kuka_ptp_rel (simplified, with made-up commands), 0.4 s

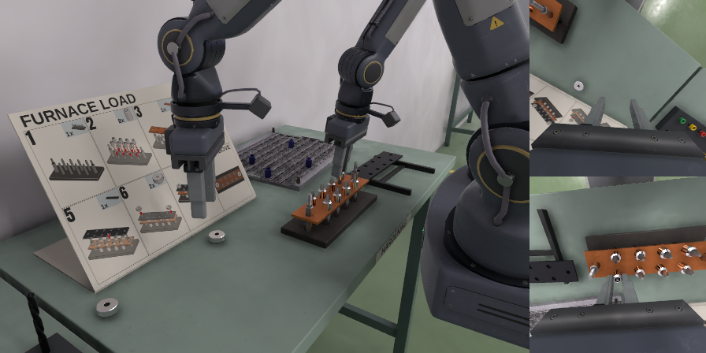R joints -28 36 -7 121 -39 29 61, 387 -85 80, 13 -1 -99, 8 100 0, 16. L joints -21 30 -38 100 -2 51 12, 459 292 146, 0 0 -100, -40 92 0, 44. Torso joints 572. Base. Camera 100 716 418, 47 -79 -39, -86 -51 -1

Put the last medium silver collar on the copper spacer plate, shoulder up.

R: PTP_REL {A1 -0.08, A2 1.43, A3 -0.73, A4 0.17, A5 -0.77, A6 -1.88, A7 0.58}
R: GRIP(25.6)
